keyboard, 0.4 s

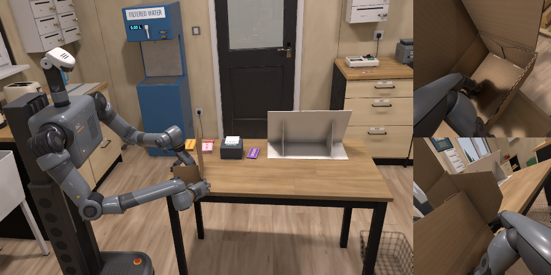R -134 869 1261, -33 43 84, 94 4 34, 81, tips 15 -2 124, 28 97 124, 6 95 124, -17 92 121. L -199 884 1388, -36 92 12, -89 -38 25, 96, tips 18 9 122, 29 -104 124, 6 -107 125, -18 -107 121. Base. Camera 1725, -4 44 90, 100 8 0

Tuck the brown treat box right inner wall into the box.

R> a1 w2 x14 index 1 1 0 L> middle 0 -1 -1
